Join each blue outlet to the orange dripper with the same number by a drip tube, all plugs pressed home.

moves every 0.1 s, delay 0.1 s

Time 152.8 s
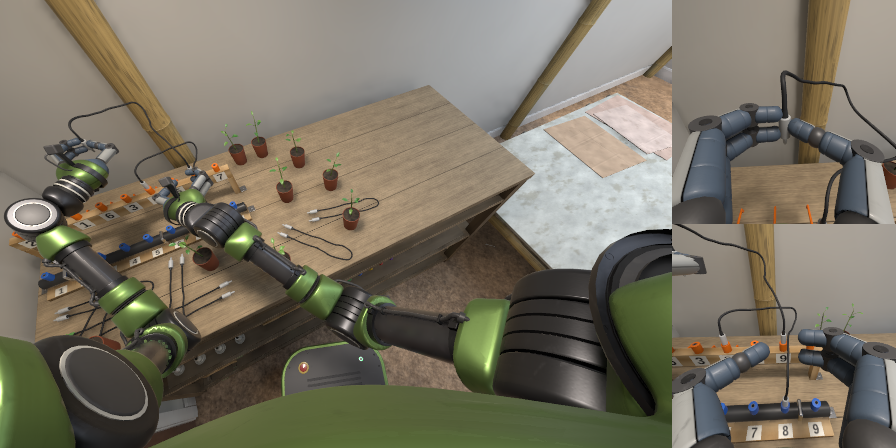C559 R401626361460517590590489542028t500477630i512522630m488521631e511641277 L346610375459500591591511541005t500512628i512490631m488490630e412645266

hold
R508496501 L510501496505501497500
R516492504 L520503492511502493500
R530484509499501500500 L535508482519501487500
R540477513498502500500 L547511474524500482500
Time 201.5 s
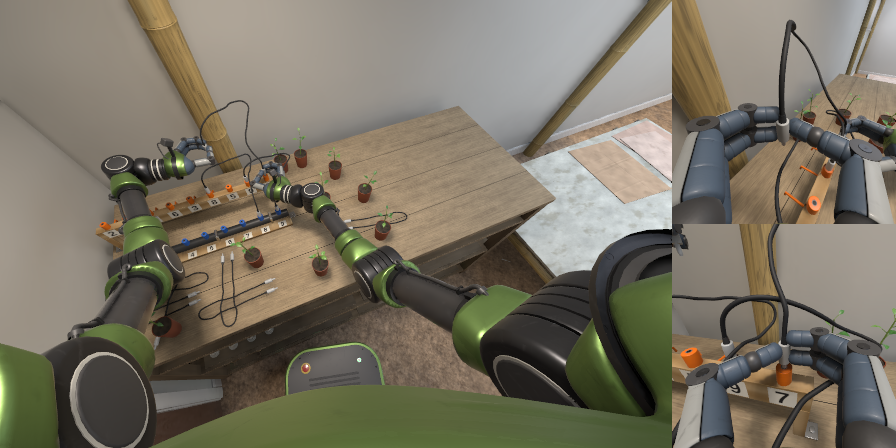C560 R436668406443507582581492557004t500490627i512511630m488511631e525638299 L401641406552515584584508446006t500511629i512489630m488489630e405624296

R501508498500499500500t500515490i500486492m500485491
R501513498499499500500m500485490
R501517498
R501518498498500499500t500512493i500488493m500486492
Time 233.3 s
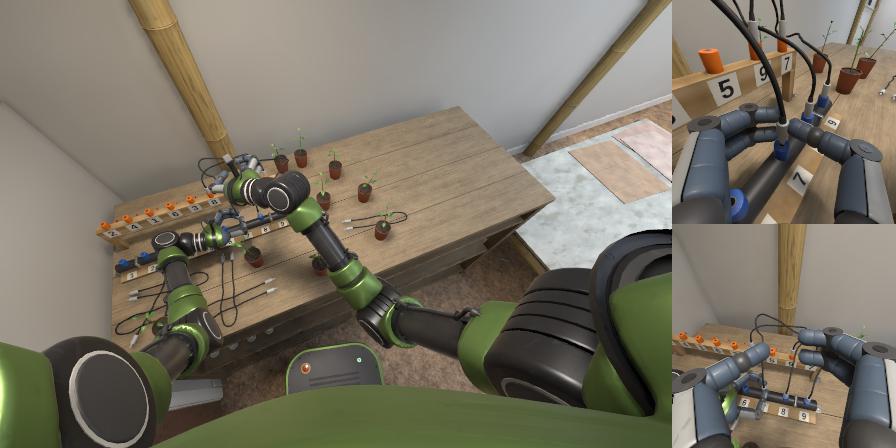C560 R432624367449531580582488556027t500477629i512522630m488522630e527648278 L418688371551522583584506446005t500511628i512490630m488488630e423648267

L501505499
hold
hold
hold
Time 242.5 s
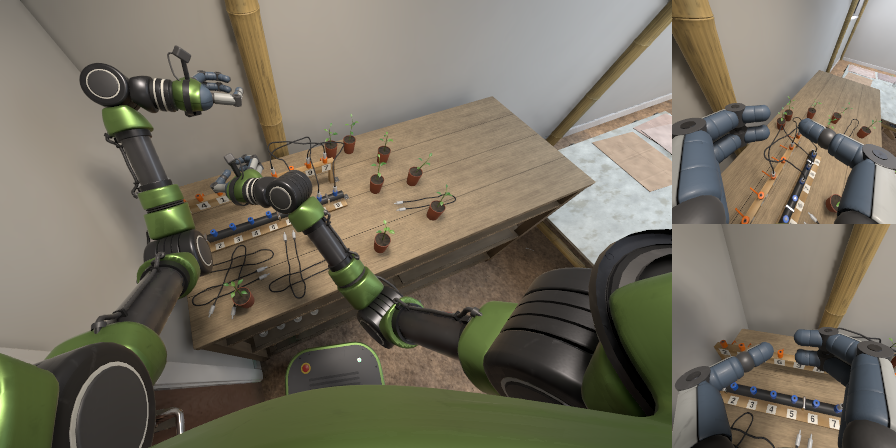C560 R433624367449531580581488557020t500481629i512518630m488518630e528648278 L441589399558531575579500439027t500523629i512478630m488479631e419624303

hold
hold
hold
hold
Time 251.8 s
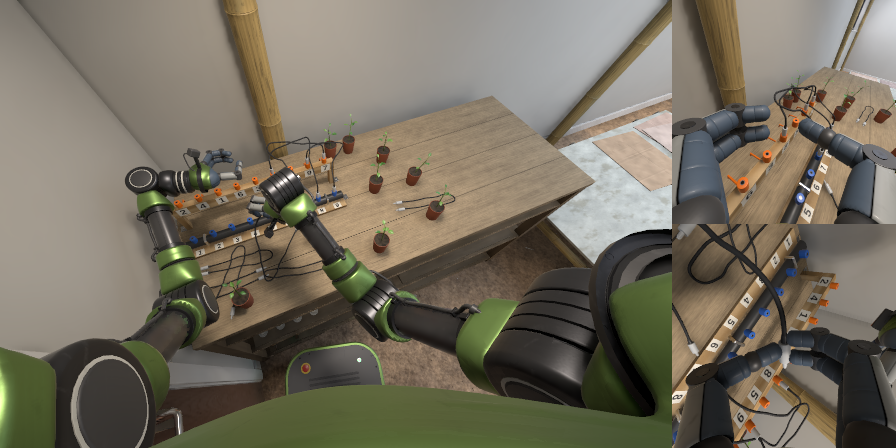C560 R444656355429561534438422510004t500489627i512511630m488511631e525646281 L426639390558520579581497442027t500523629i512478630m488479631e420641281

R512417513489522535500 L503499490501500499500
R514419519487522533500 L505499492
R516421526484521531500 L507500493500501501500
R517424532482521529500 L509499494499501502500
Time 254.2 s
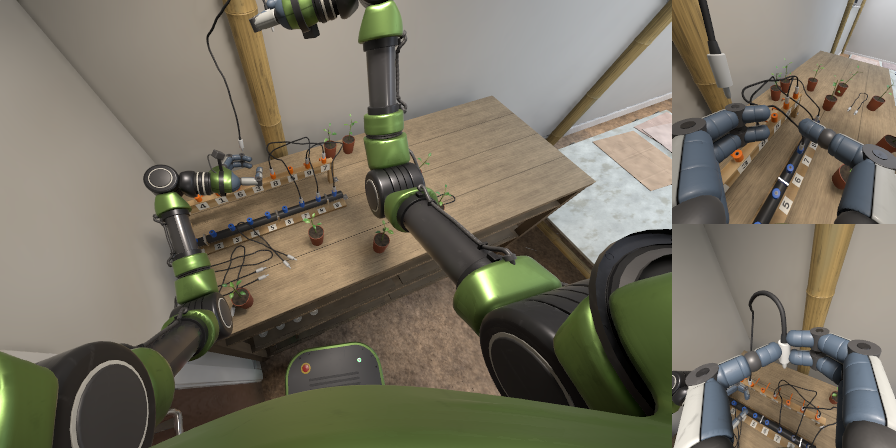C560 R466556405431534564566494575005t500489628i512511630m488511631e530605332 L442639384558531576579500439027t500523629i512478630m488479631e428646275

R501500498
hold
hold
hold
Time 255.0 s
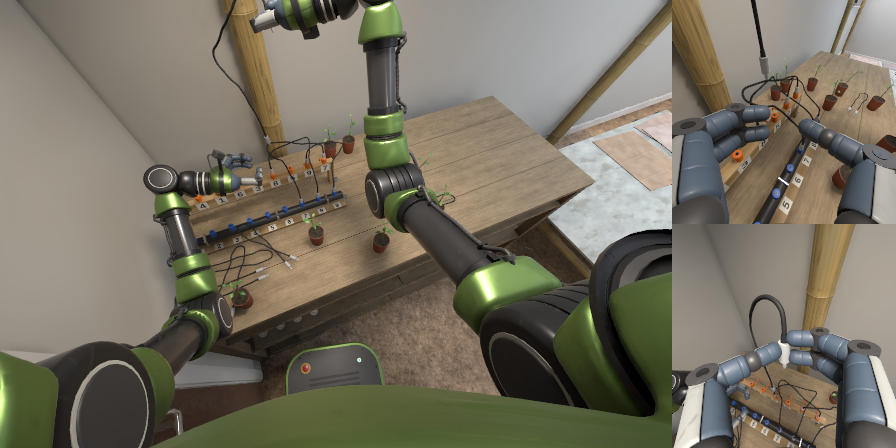C560 R466556405431534564566494575005t500489628i512511630m488511631e530605332 L442639384558531576579500439027t500523629i512478630m488479631e428646275

hold
hold
hold
hold
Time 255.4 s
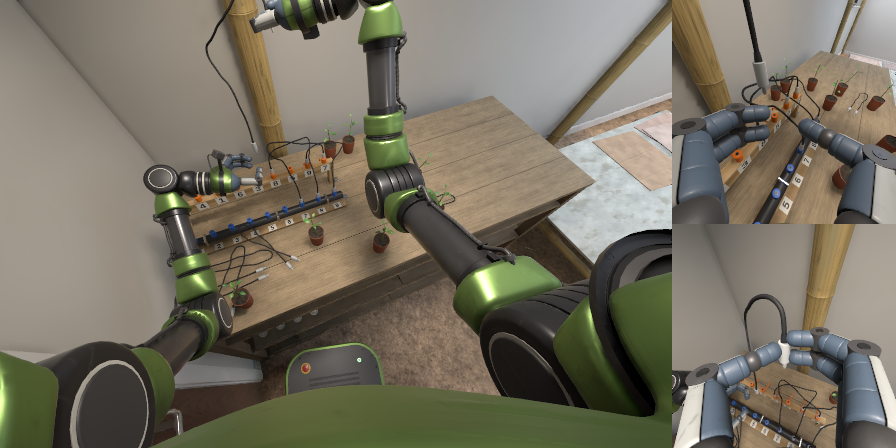C560 R466556405431534564566494575005t500489628i512511630m488511631e530605332 L442639384558531576579500439027t500523629i512478630m488479631e428646275

hold
hold
hold
hold
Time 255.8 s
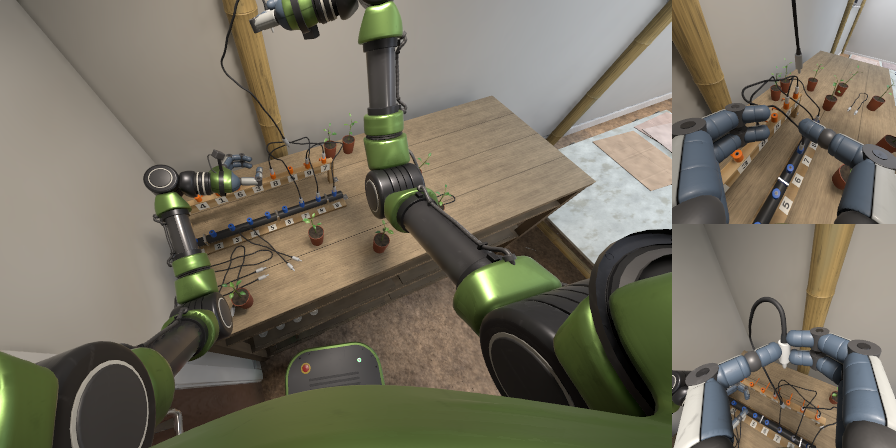C560 R466556405431534564566494575005t500489628i512511630m488511631e530605332 L442639384558531576579500439027t500523629i512478630m488479631e428646275

hold
hold
hold
hold
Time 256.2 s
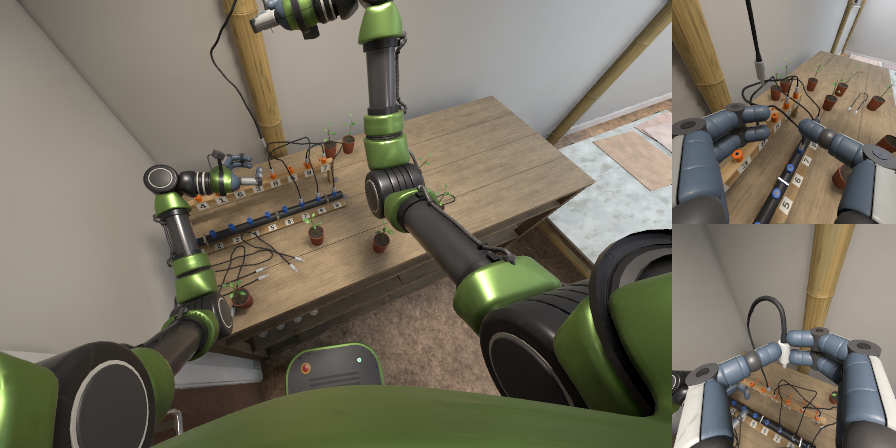C560 R466556405431534564566494575005t500489628i512511630m488511631e530605332 L442639384558531576579500439027t500523629i512478630m488479631e428646275

hold
hold
hold
hold
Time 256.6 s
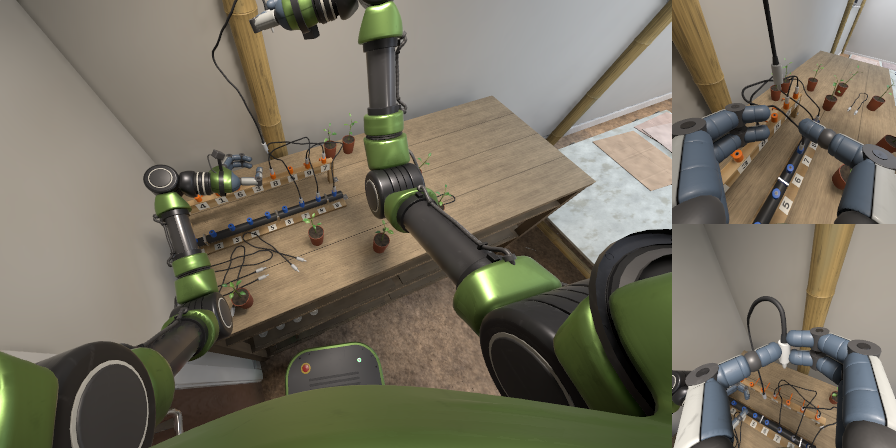C560 R466556405431534564566494575005t500489628i512511630m488511631e530605332 L442639384558531576579500439027t500523629i512478630m488479631e428646275

hold
hold
hold
hold
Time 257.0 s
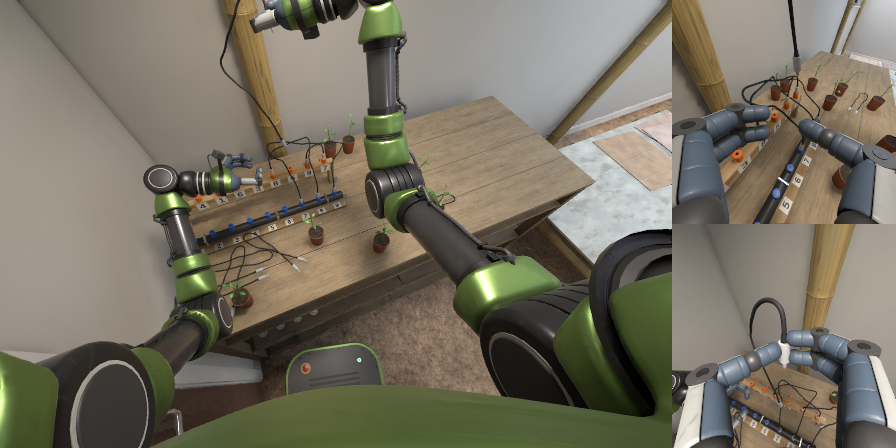C560 R466556405431534564566494575005t500489628i512511630m488511631e530605332 L442639384558531576579500439027t500523629i512478630m488479631e428646275

hold
hold
hold
hold
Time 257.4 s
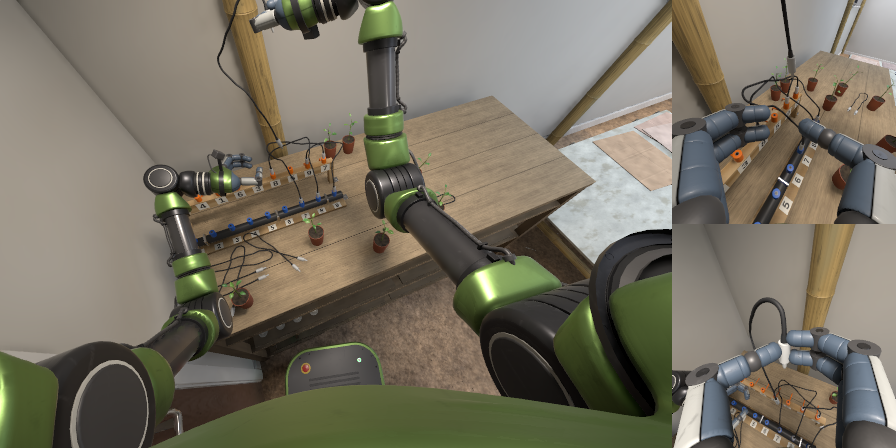C560 R466556405431534564566494575005t500489628i512511630m488511631e530605332 L442639384558531576579500439027t500523629i512478630m488479631e428646275

hold
hold
hold
hold
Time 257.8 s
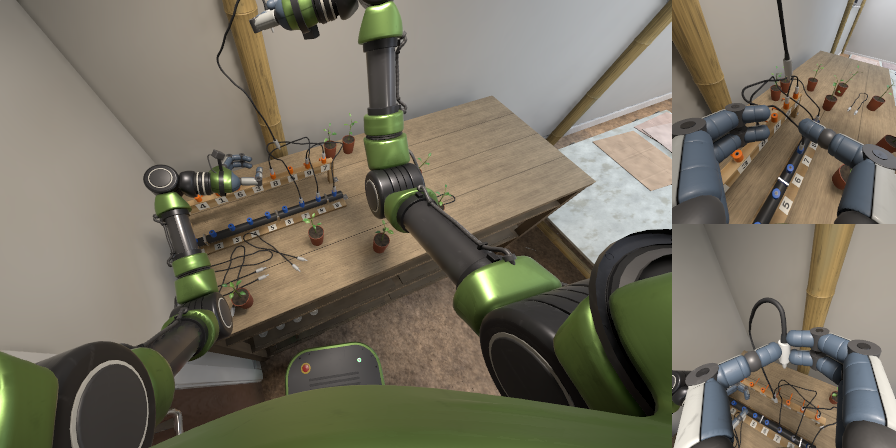C560 R466556405431534564566494575005t500489628i512511630m488511631e530605332 L442639384558531576579500439027t500523629i512478630m488479631e428646275

hold
hold
hold
hold
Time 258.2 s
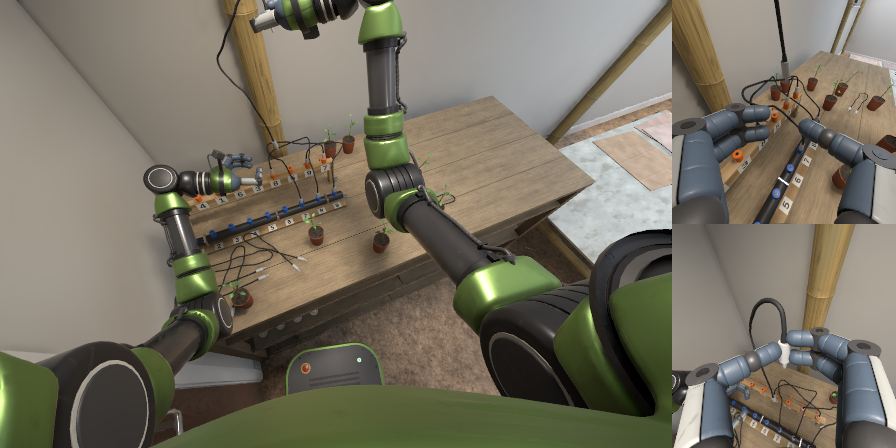C560 R466556405431534564566494575005t500489628i512511630m488511631e530605332 L442639384558531576579500439027t500523629i512478630m488479631e428646275

hold
hold
hold
hold
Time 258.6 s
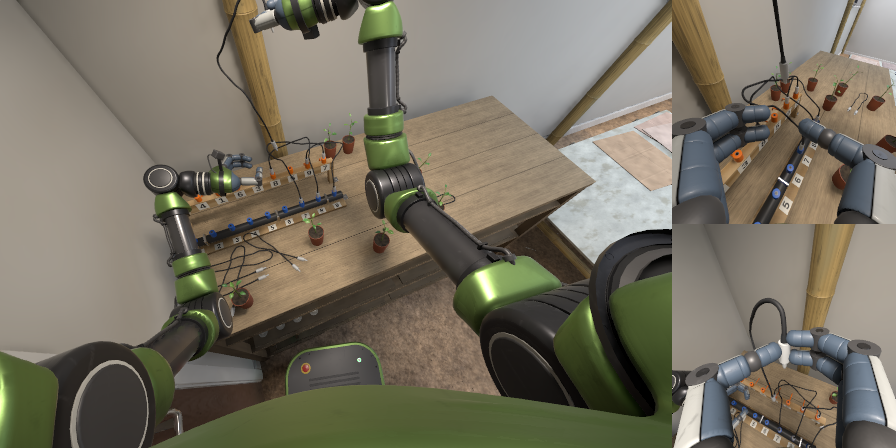C560 R466556405431534564566494575005t500489628i512511630m488511631e530605332 L442639384558531576579500439027t500523629i512478630m488479631e428646275

hold
hold
hold
hold
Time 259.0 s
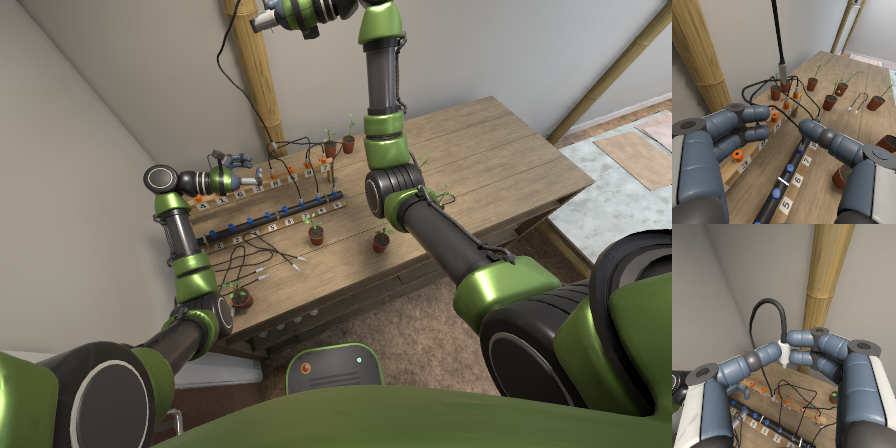C560 R466556405431534564566494575005t500489628i512511630m488511631e530605332 L442639384558531576579500439027t500523629i512478630m488479631e428646275

L502498502499500499500
L509493515498501494500
L518488530497501488500
L525487539496502485500
L527490539496502485500
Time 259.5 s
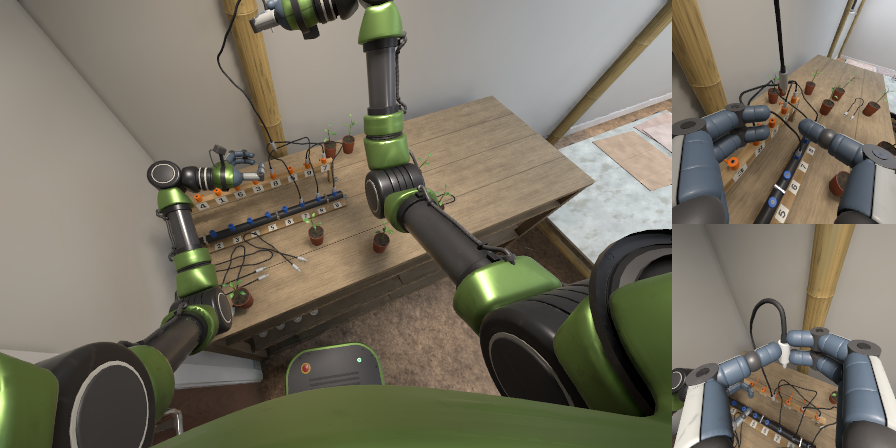C560 R466556405431534564566494575005t500489628i512511630m488511631e530605332 L445637389560528575579494439027t500523629i512478630m488479631e427644280

L524493532497501490500
L519495523499500495500
L512496511
hold
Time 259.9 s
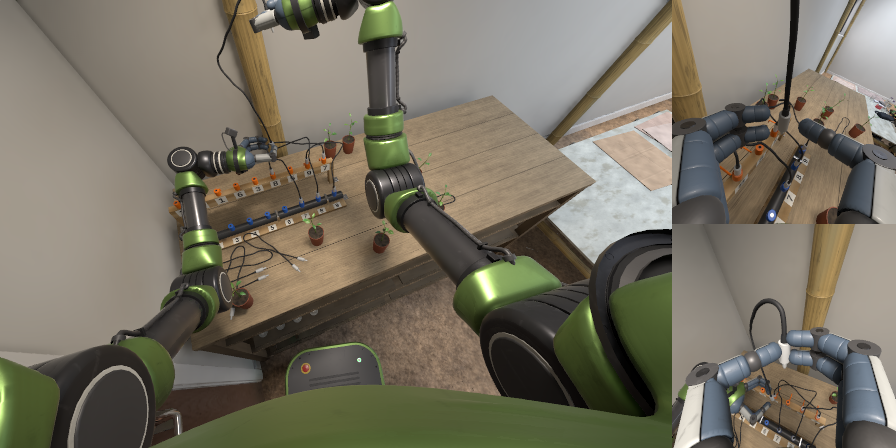C560 R466556405431534564566494575005t500489628i512511630m488511631e530605331 L453635401565523572576481438027t500523629i512478630m488479631e428638289

hold
L500499499
hold
hold
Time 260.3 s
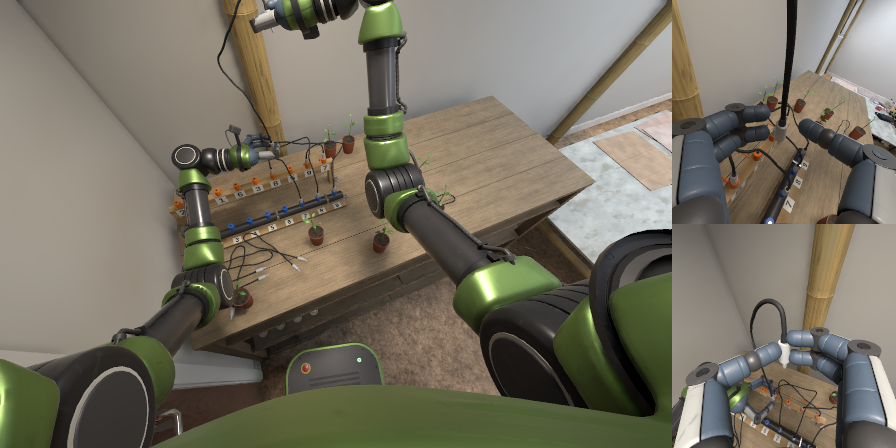C560 R466556404431534564566494575005t500489628i512511630m488511631e530605332 L454634402565522573576481438027t500523629i512478630m488479631e428638290

hold
hold
L500501499
L499503499501500500500
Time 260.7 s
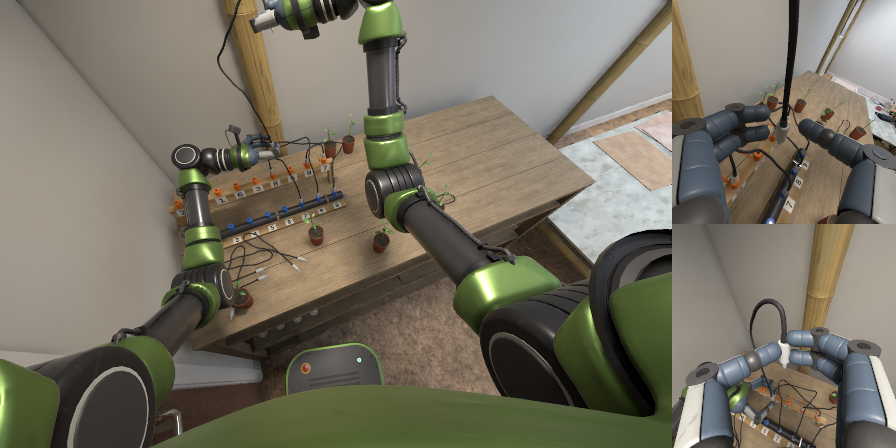C560 R466556405431534564566494575005t500489628i512511630m488511631e530605332 L454634402565522573576481438027t500523629i512478630m488479631e428638290

hold
L499501499
hold
hold
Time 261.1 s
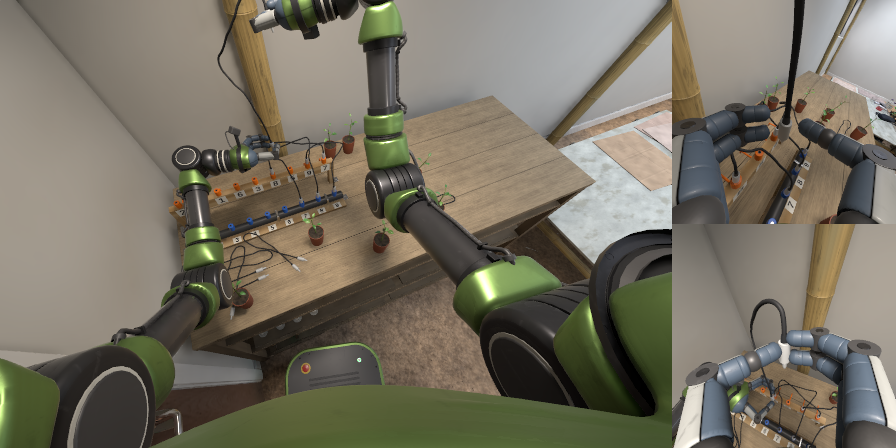C560 R466556405431534564566494575005t500489628i512511630m488511631e530605332 L454635402565522573576481438027t500523629i512478630m488479631e428638290

hold
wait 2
L500498498
hold
hold
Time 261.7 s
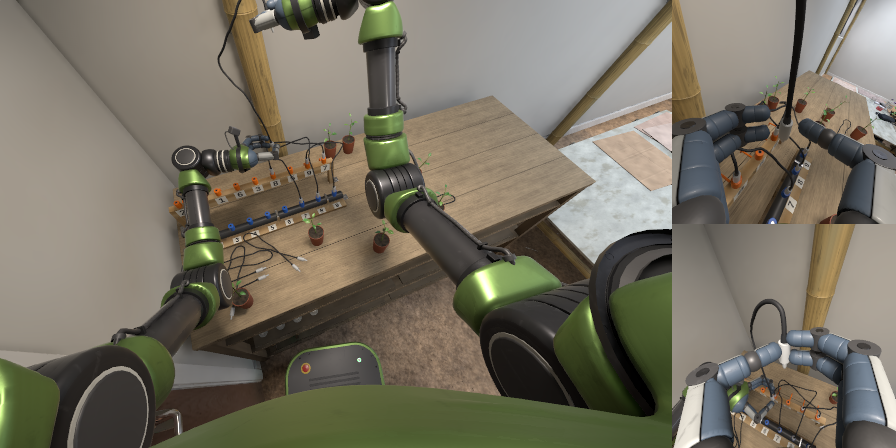C560 R466556405431534564566494575005t500489628i512511630m488511631e530605332 L454635402565522573576481438027t500523629i512478630m488479631e428638290

hold
L502500499500500502500t500496500i500504500m500504500
L502501498500499503500t500495500i500505500m500505500
Li500505500m500505500
L501500498501500502500t500495500i500505500m500505500
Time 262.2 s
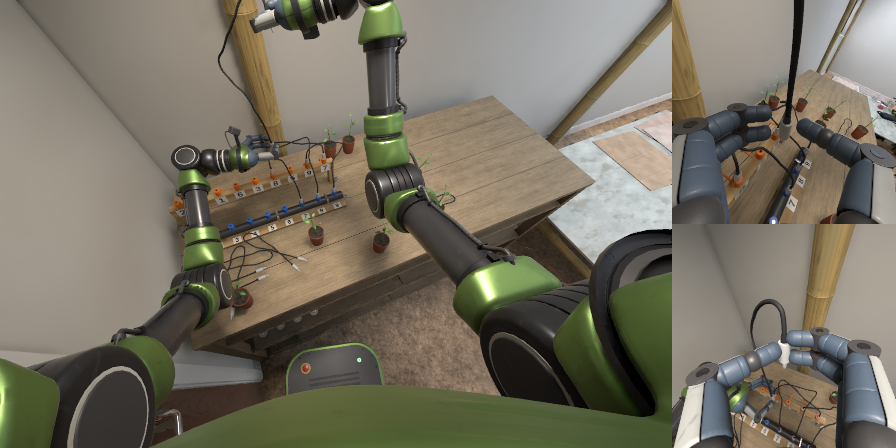C560 R466556405431534564566494575005t500489628i512511630m488511631e530605332 L454635402564523573576483438022t500520629i512481630m488481631e428638290

L501499499t500495500i500505500m500505500
Lt500495500i500505500m500505500
L501499499500500500500t500495500i500505500m500505500
Lt500499499i500501499m500501499
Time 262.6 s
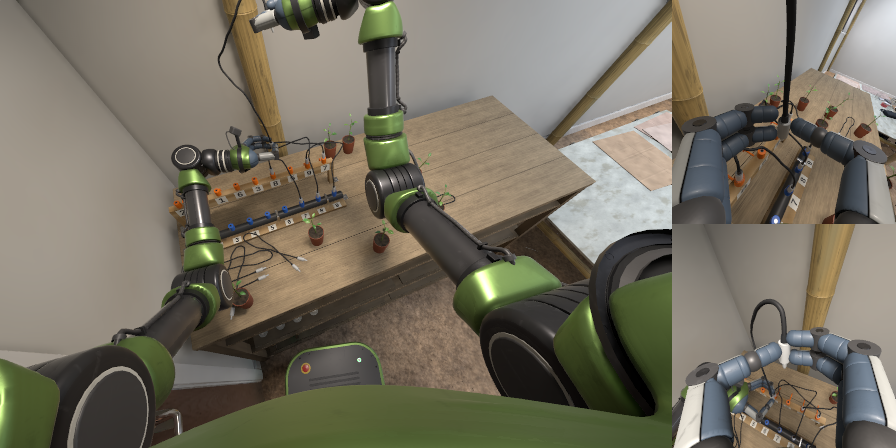C560 R466556405431534564566494575005t500489628i512511630m488511631e530605332 L454636402564523573577484438011t500514629i512487630m488487631e428638290

Lt500497498i500502499m500503498
Lt500495496i500503498m500504497
hold
R501502499 L499499499t500495497i500504498m500504498
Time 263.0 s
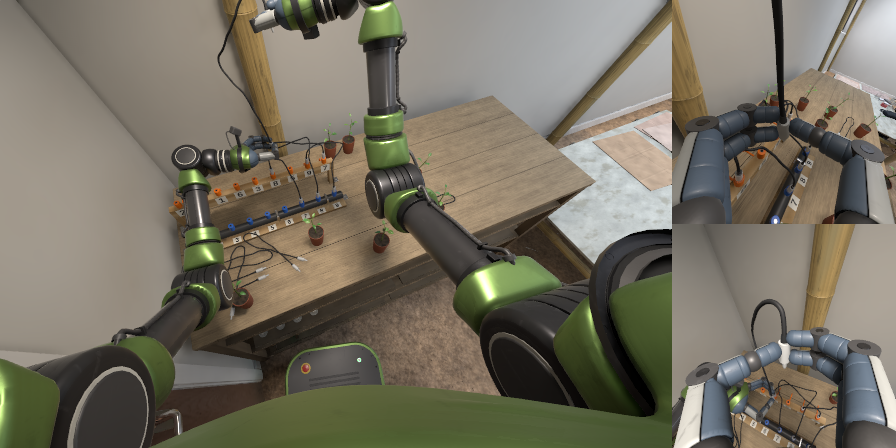C560 R466556405431534564566494575005t500489628i512511630m488511631e530605332 L454636402564524573577484438007t500513628i512488630m488488630e428638290

R500511501501503501500t500505498i500496498 L494500498500499501500t500494497i500505498m500506498
R499525504502506501500 L487501498500498503500
R498543506502509502500m500494497 L477502497500496504500
R498557507503511503500 L467503497499495505500t500494497
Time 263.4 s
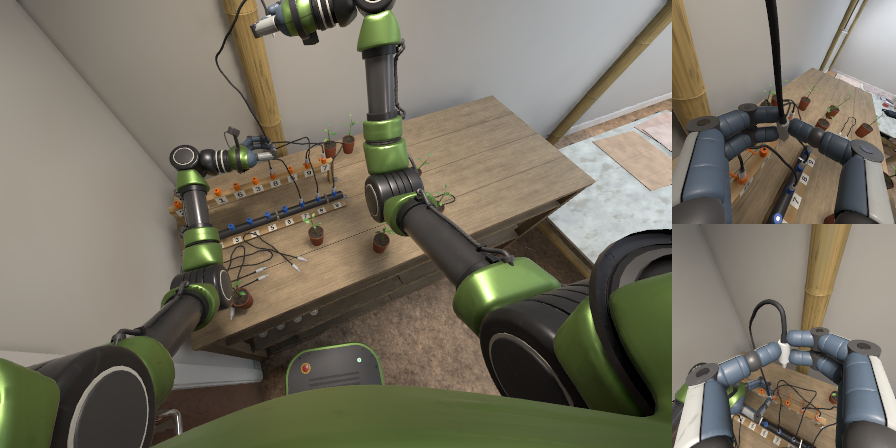C560 R466560405433533566569494573005t500489628i512511630m488511631e530608330 L452636402563524574578485439006t500512628i512489630m488489630e427638289

R499569506504513505500t500505498 L459505497497495504500
R501574504504514507500 L455507498496494503500
R502577503504514510500 L453509498495493501500
R502577504504514511500 L454511497495492501500
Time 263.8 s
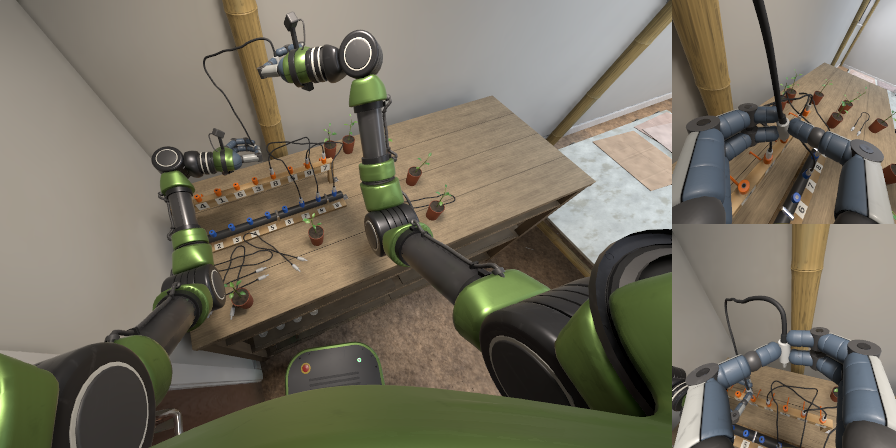C560 R465582409442527577579495562005t500489628i512511630m488511632e531625317 L438638402557529577582487444006t500512628i512489630m488489630e423637289

R500577506504515511500 L457514496495491502500
R497575509505516509500 L463516494497491504500
R493572510506516505500 L471516493500490506500
R490567511507516501500t500506497m500493496 L479516492503489509500
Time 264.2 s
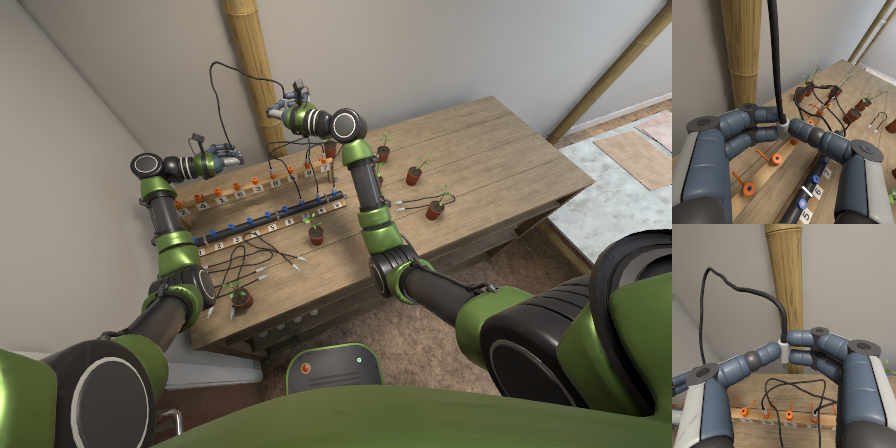C560 R465609411453516587588504547005t500489628i512511630m488511632e534640299 L422643401548535580587486453006t500512628i512489630m488489630e418637287

R488559508507515498500t500507496i500495497m500492496 L486516491505490511500
R487550506507513496500i500494497 L491517491505491512500
R488541502506510495500 L494519491505492511500
R490532501505508495500t500505497i500495497m500493496 L496523492505493509500
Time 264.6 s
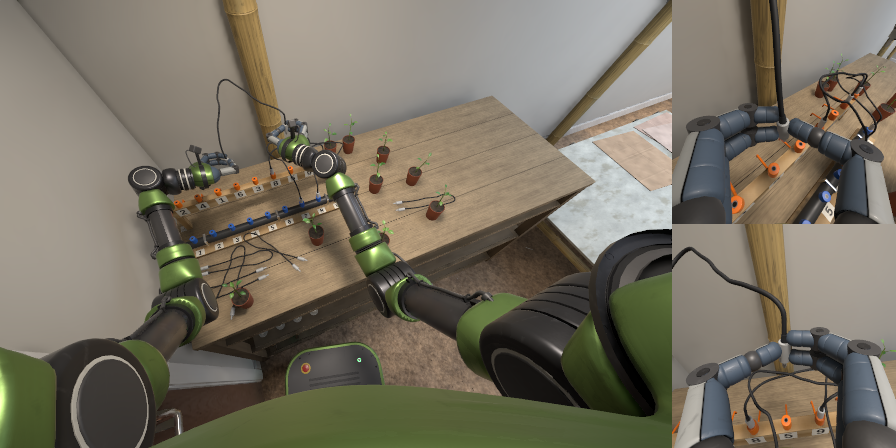C560 R461632415470509595595500530005t500489628i512511630m488511632e533644292 L415649399534536587593499464006t500512628i512489630m488489630e420641281

R494521500504506496500t500504498i500496498m500494497 L498529494504496507500
R496512499 L500533495502498505500
L501531497
R500501499500500499500 L501525498500499501500
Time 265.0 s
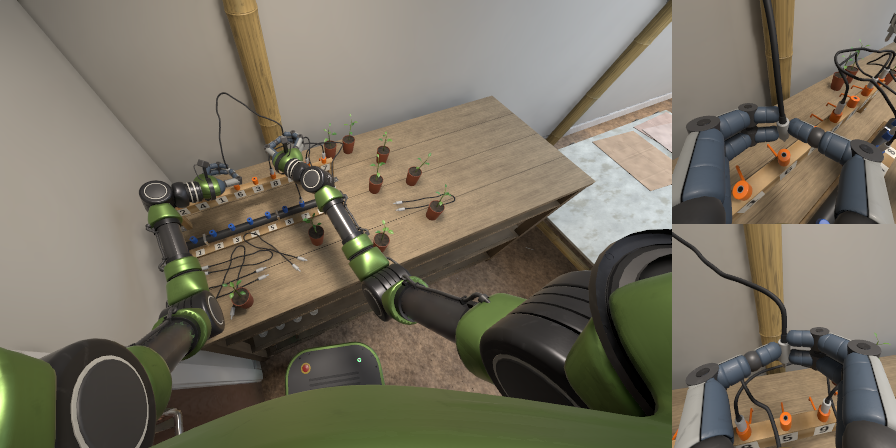C560 R458641416478505598597493522005t500489628i512511630m488511632e531644291 L414659397525534590595509470006t500512628i512489630m488489630e423645275

L501514499
hold
hold
hold
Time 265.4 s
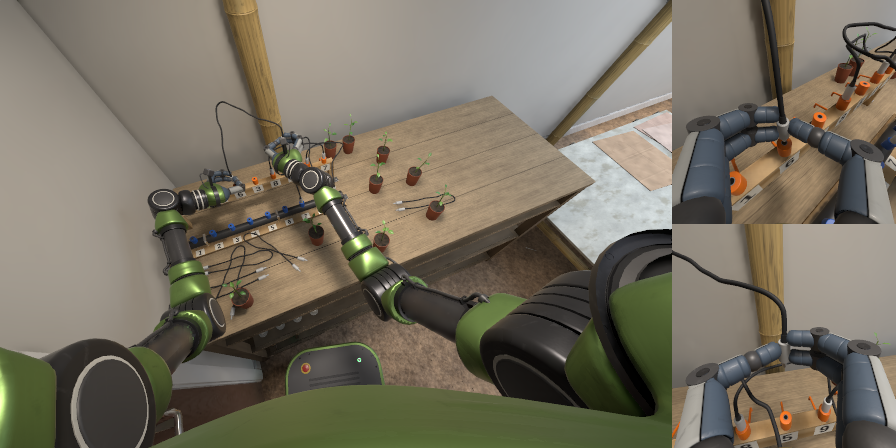C560 R458642416478505598597492522005t500489628i512511630m488511632e530644290 L414666397524534591595510471006t500512628i512489630m488489630e424645274

hold
hold
L502499499501500500500
L502500499503500501500
L502502498505500501500
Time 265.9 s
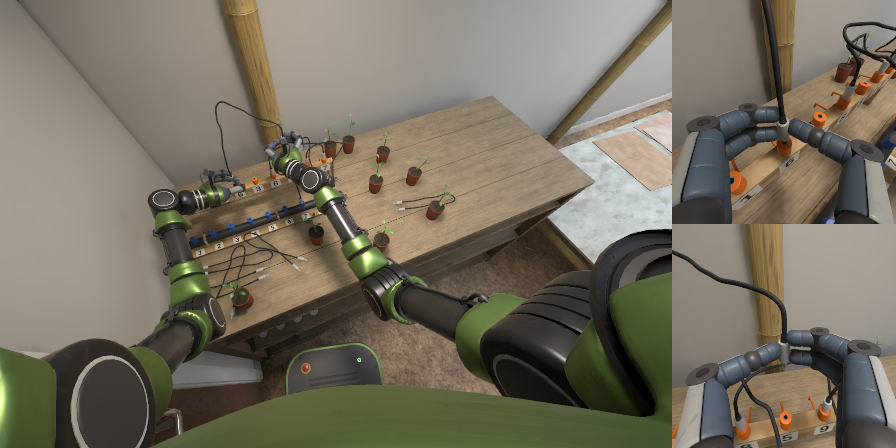C560 R458641416478505597597492522005t500489628i512511630m488511632e530644291 L414666397524534591595510471006t500512628i512489630m488489630e424645274

L501503498505500501500
L501505498
L501505499
L501505499
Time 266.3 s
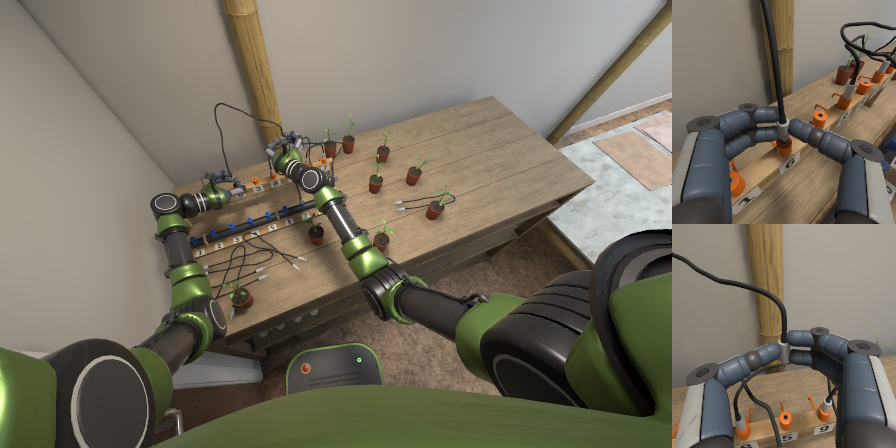C560 R458641416478505597597492522005t500489628i512511630m488511632e530644291 L414667396524530592595513471006t500512628i512489630m488489630e424646273

L501503500
hold
hold
hold
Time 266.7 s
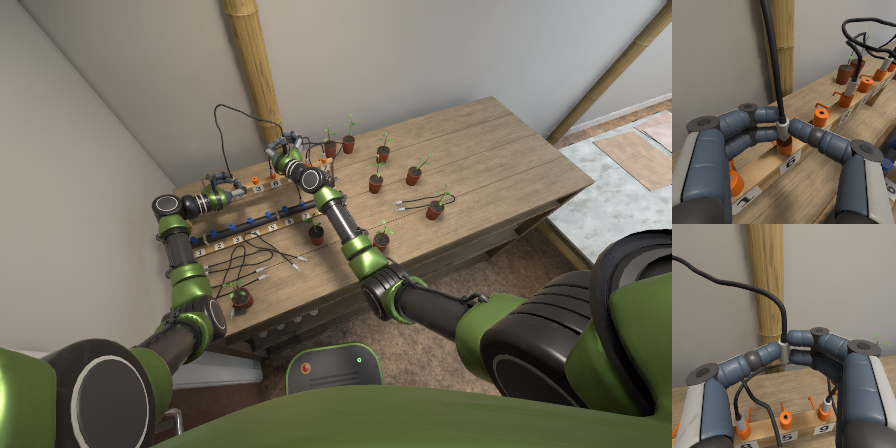C560 R458641416478505597597492522005t500489628i512511630m488511632e530644291 L414668397524529593595513471006t500512628i512489630m488489630e424646274

L502505499499501500500t500492496i500506497m500507496
L502508499t500488493i500510495m500510495
L502512499t500488492m500511494
L503515499498500500500
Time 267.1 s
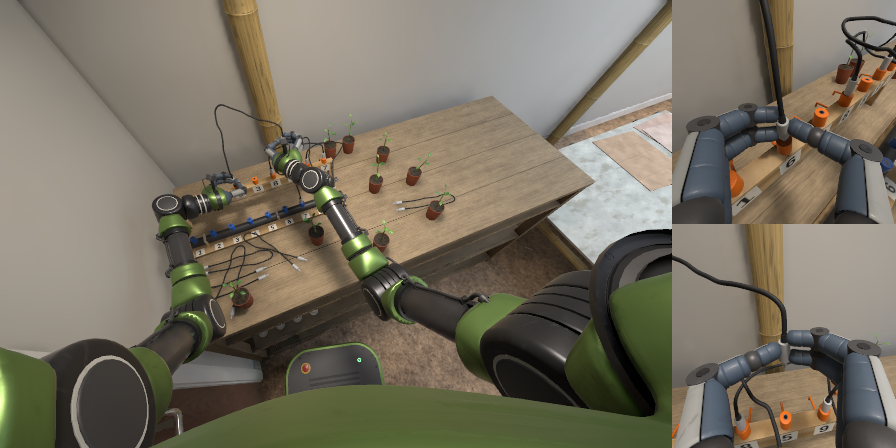C559 R458641416478505598597492522005t500489628i512511630m488511632e530644291 L414669397525530592595513470005t500511627i512489630m488489630e424646274

L503515500
L504516500i500511494
L503516499498500499500
L503516497
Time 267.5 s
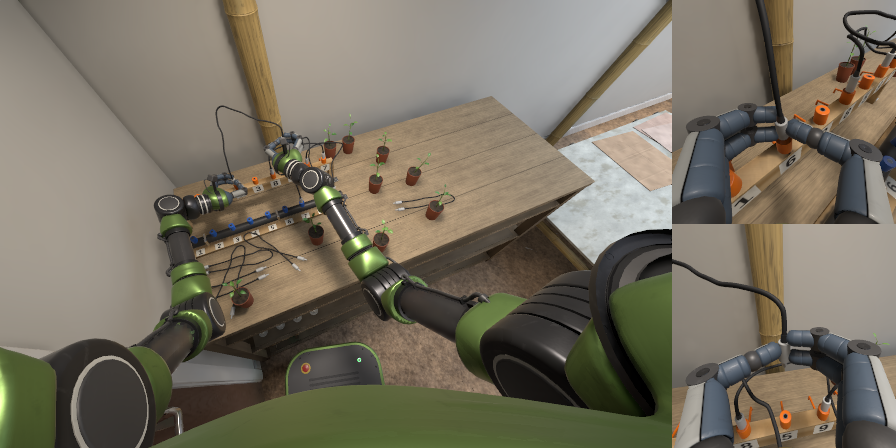C559 R458641417478505598597492522005t500489628i512511630m488511632e530644292 L413670398524530592595513471004t500510626i512488630m488489630e423645276

hold
L503513498
hold
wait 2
L503516498t500486491i500514492m500514493
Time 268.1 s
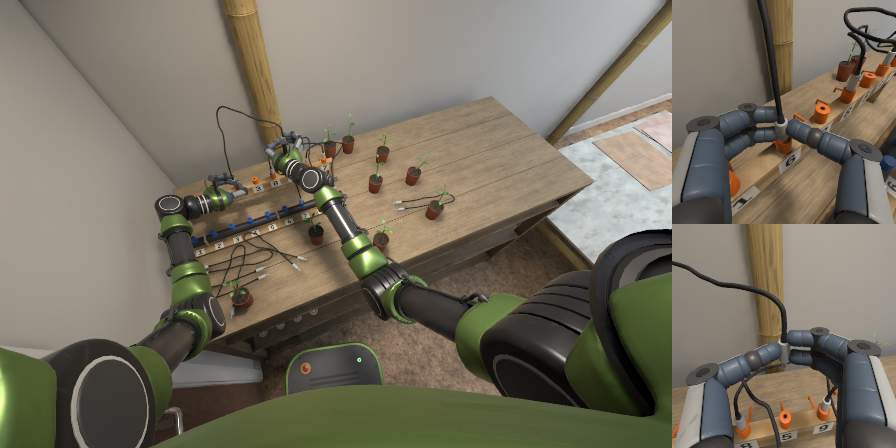C559 R458641417478505598597492522005t500489628i512511630m488511632e530644292 L414671398524530592595513471004t500510626i512489630m488488629e423645276

L503518498498500499500m500515493
L503519499
Lt500486491m500515493
L503520498
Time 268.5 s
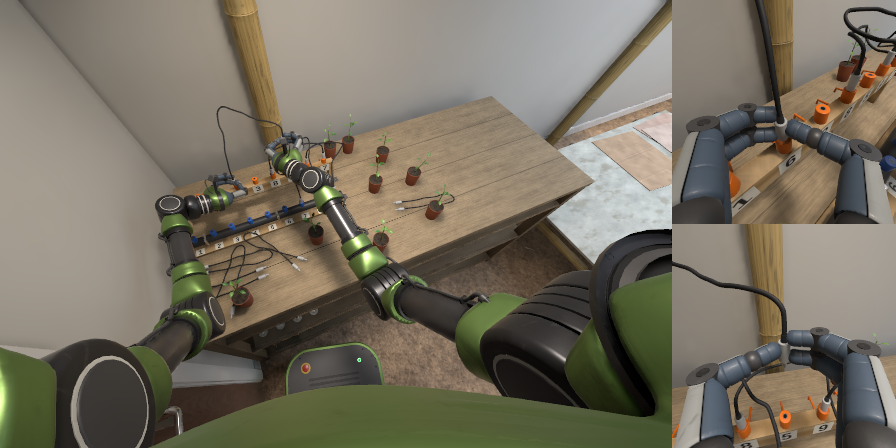C559 R457641417478505598597492522005t500489628i512511630m488511632e530644293 L413671399524530592595514471004t500509626i512489630m488488629e423645277

L503521497
L503521497497500498500
L503521498
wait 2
L503516498498500498500
L502510498499500498500
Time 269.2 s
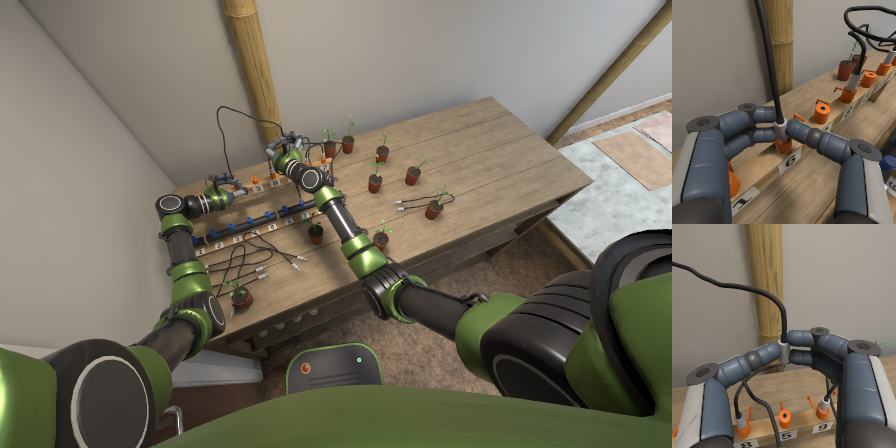C559 R457641417478505598597492522005t500489628i512511630m488511632e529644293 L413671399524531592595514471004t500509626i512489630m488488629e423645277

L502504499500500498500
L502500499
L502499499501500499500
hold
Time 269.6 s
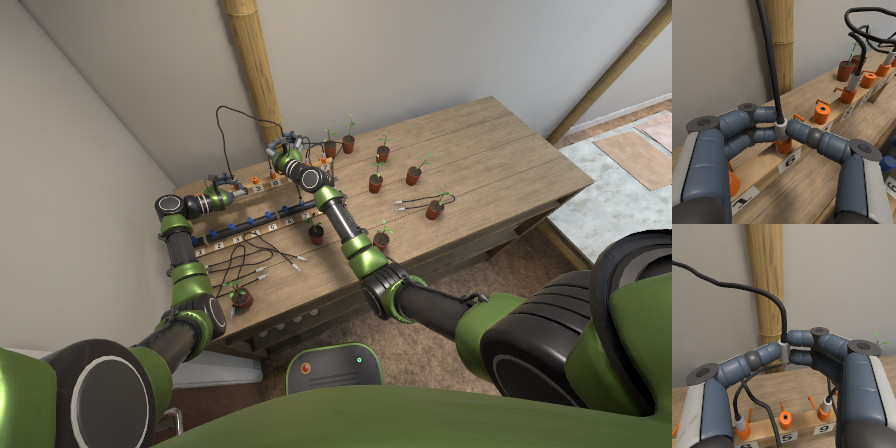C559 R458641417478505597597492522005t500489628i512511630m488511632e530643291 L414671398524531592595513471004t500509626i512489630m488488629e424645275

hold
L502499499
hold
hold
Lt500487491
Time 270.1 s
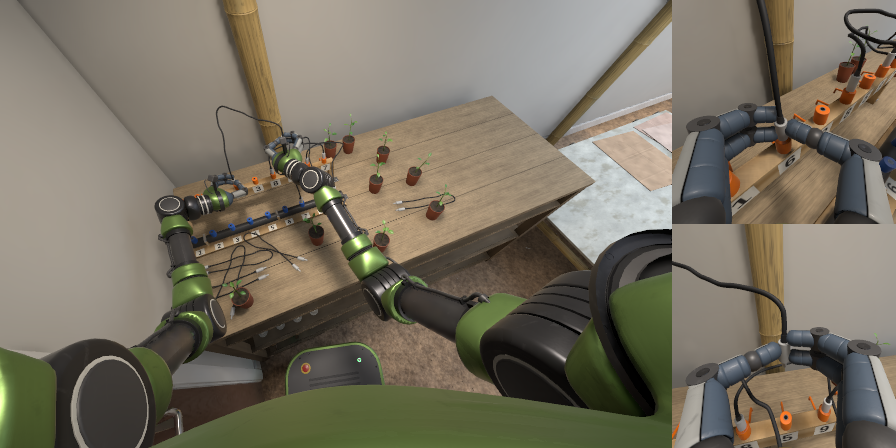C560 R458641416478505597597492522005t500489628i512511630m488511632e531644291 L414671397524530592595513471004t500509626i512489630m488488630e424646274

Lt500494496i500507495m500508496
Lt500505502i500497499m500498500
Lt500511504i500492501m500493501
Lt500511504i500492501m500492501
Li500493501m500493501
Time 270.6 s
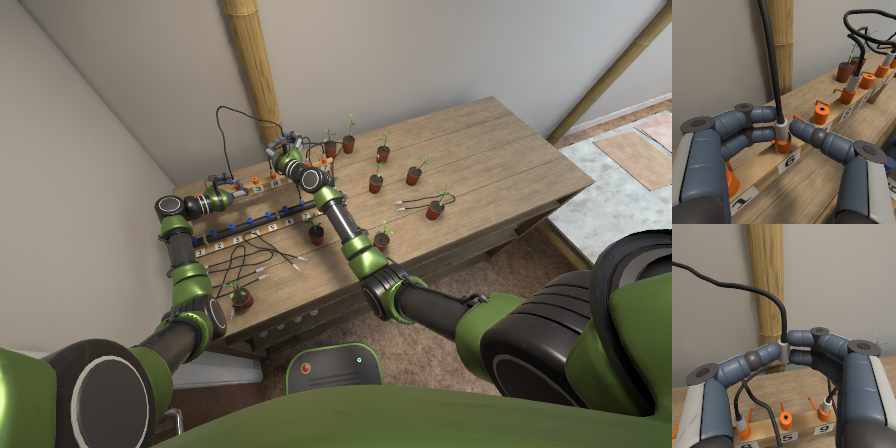C560 R458641416478505597597492522005t500489628i512511630m488511632e531644291 L414671397524530592595513471015t500516628i512484630m488484630e424646274

Lt500502500i500498500m500498500
hold
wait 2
L500495499499499497500
L499491498497498494500
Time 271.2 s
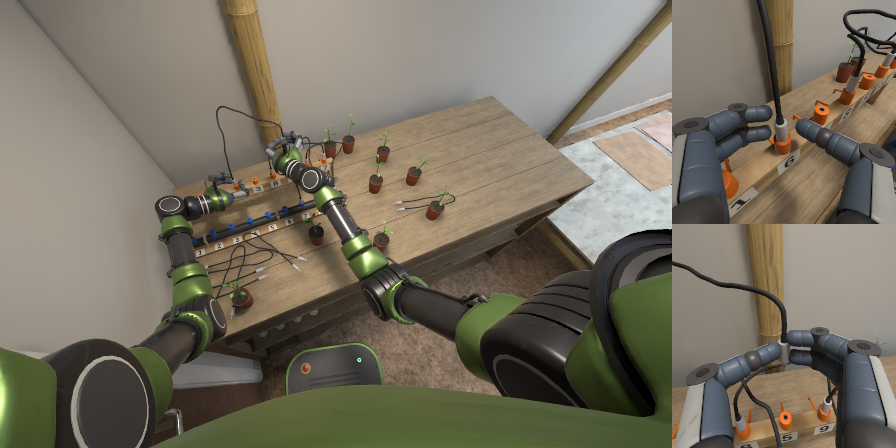C560 R458641416478505597597492522005t500489628i512511630m488511632e530644291 L414671397524530592595513471023t500520629i512480631m488480631e424646274

L498488498497497491500
L498489498497497491500
L499492498498498493500
hold
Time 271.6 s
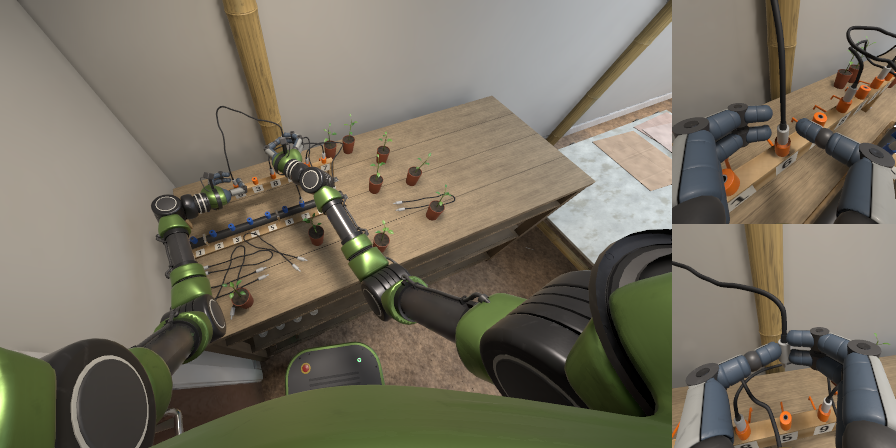C560 R458641416478505597597492522005t500489628i512511630m488511632e530644291 L413668397524531592596503473023t500520629i512480631m488480631e424646274

hold
hold
hold
Lt500495500i500505500m500505500
hold
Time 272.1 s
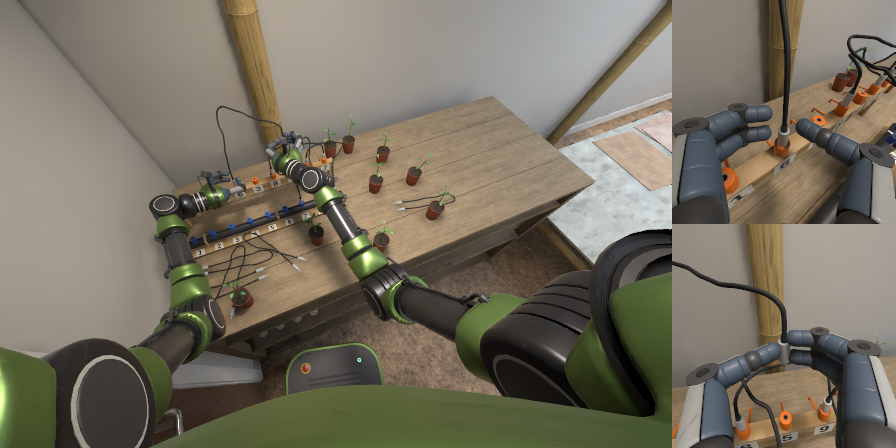C560 R458641416478505597597492522005t500489628i512511630m488511632e530644291 L413667397525531592597500474022t500520629i512481631m488481631e424646274

Li500505500m500505500
Lt500495500i500505500m500505500
Li500505500m500505500
Lt500495500i500505500m500505500
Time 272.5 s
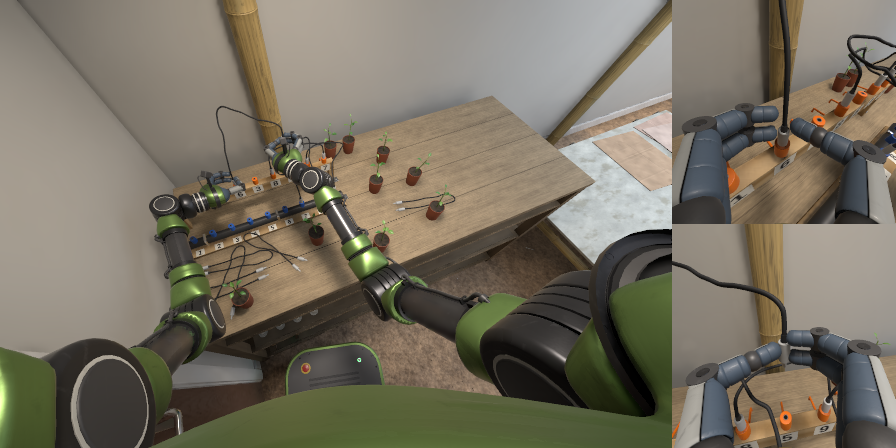C560 R458641416478505597597492522005t500489628i512511630m488511632e530644291 L413667397525531592597500474010t500514629i512487631m488487631e424646274

Lt500495500i500505500m500502500
L501499499t500501500i500505500m500499500
Lt500501500i500505500
Li500506499m500500499
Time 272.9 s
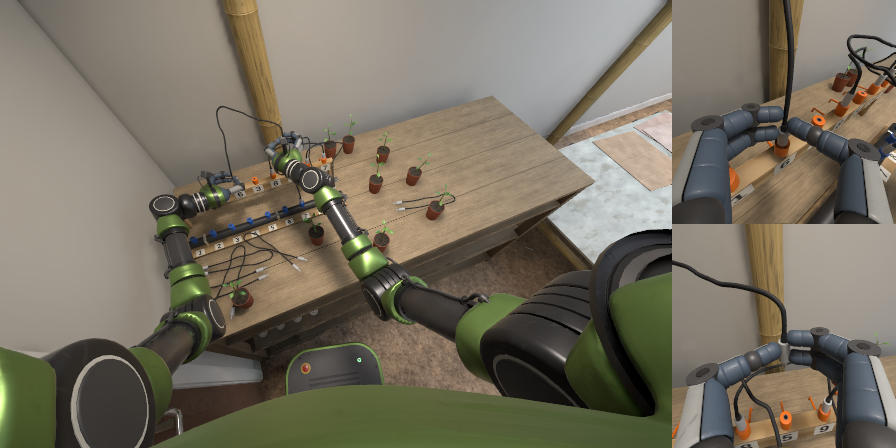C560 R458641416478505597597492522005t500489628i512511630m488511632e530644291 L413667397525531592597500474005t500512630i512492631m488488631e424646274

Li500506499
Li500506499
Lt500496498i500503498m500502499
Lt500488492i500508494m500508496
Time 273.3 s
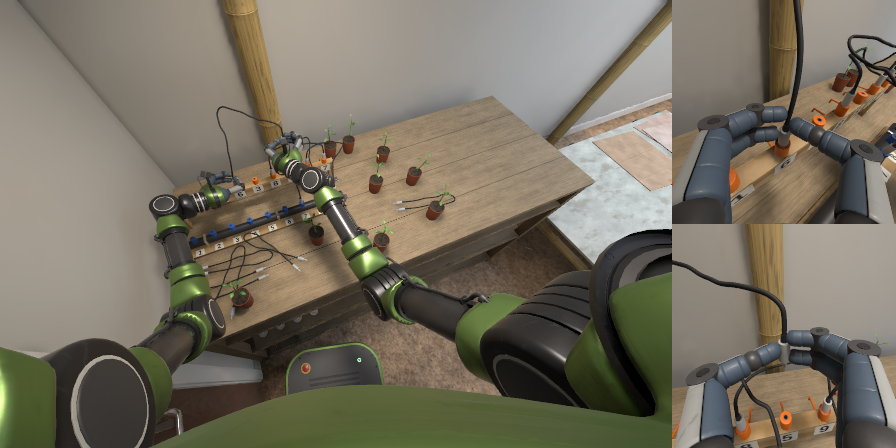C560 R458641416478505597597492522005t500489628i512511630m488511632e531644291 L413667397525531592597500474005t500513630i512495632m488488630e424646274

Lt500482487i500513490m500513493
Lt500481485i500515489m500513492
hold
Lt500483487
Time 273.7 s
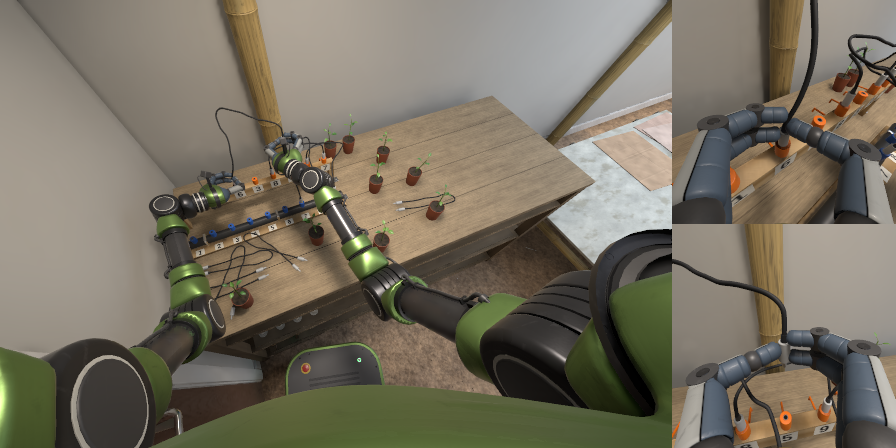C560 R458641416478505597597492522005t500489628i512511630m488511632e531644291 L413667397525531592597500474001t500510628i512495630m488490629e424646274

hold
hold
hold
hold
